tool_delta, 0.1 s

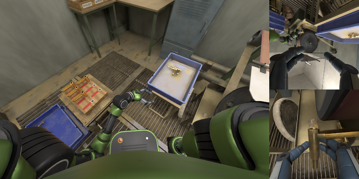R 626 806 134, 42 74 52, 80 -4 -60, 20, tips 0 -19 144, 12 19 146, -12 17 146. L 119 591 300, 94 35 1, -2 3 100, 52, tips 0 35 146, 12 -34 146, -12 -34 147. Base. Head -4 58. Camera 1284, 0 85 53, 100 0 0

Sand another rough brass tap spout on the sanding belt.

R518500499500501500485t500528486i500475489m500475488 L500500500500500500501t500500500i500500500m500500500 B500500500 E500500
